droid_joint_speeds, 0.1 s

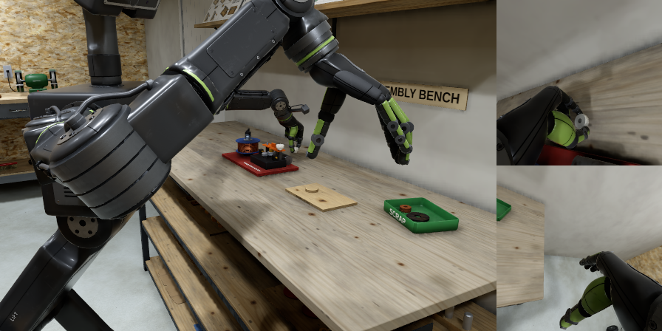R joints 100 52 -63 103 -105 98 -134, 501 -246 293, 0 0 -100, 100 0 0, 96, tips 15 -12 123, 21 106 124, 4 106 125, -13 107 122, -28 104 102. L joints 47 86 -50 64 63 -58 47, 401 755 56, 0 0 -100, -48 -88 0, 12, tips 15 -27 124, 15 -64 125, 7 -44 66, -10 -41 58, -21 -40 53. Torso joints 388. Base. Camera 428 -825 435, -13 95 -27, 99 13 -1

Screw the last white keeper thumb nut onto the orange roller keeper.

[0.00, -0.01, 0.00, -0.01, 0.00, 0.00, 0.00, 0.00, 0.000, 0.000, 0.000, 0.000, 0.000, 0.000, 0.000, 0.000, 0.000, 0.000, 0.000, 0.000, 0.000, 0.000, 0.000, -0.11, 0.53, -0.07, 0.78, -0.03, -0.43, 0.99, 1.00, 0.000, 0.000, 0.000, 0.000, 0.000, 0.000, 0.000, 0.000, -0.015, 0.000, 0.000, 0.000, -0.002, -0.005, -0.012, 0.000, 0.000, 0.000, 0.00]
